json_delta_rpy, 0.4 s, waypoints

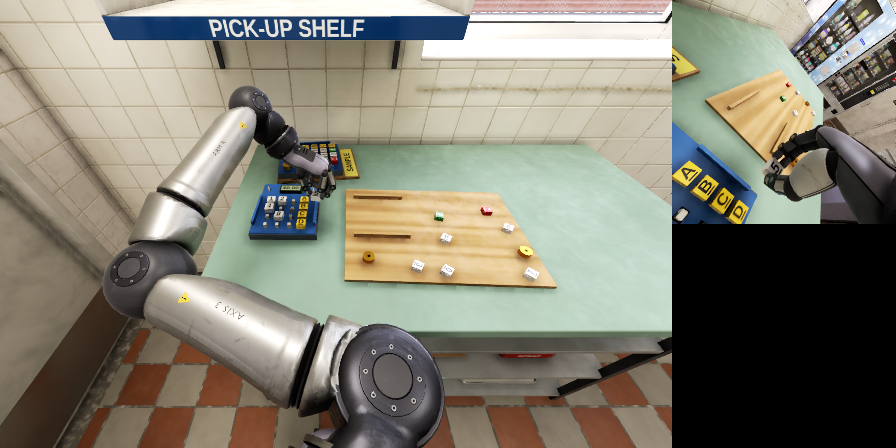R 296 -471 113, -1 0 -100, -96 -30 1, 16, tips 13 25 104, 20 54 105, 5 53 105, -9 36 47. Base. Head -67 45. Camera 83 -77 458, 28 -65 -70, -92 -39 0

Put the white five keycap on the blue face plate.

{"arm": {"position": {"x": 99.3, "y": -0.9, "z": -44.3}, "rotation": {"roll": 0.2, "pitch": -0.2, "yaw": 4.1}, "grip": 0.01, "thumb": {"thumb_x": 0.4, "thumb_y": 9.5, "thumb_z": -3.3}, "index": {"index_x": -1.2, "index_y": -4.9, "index_z": -1.3}, "middle": {"middle_x": 0.4, "middle_y": -5.4, "middle_z": -2.0}, "ring": {"ring_x": 0.0, "ring_y": 0.0, "ring_z": -0.1}}}
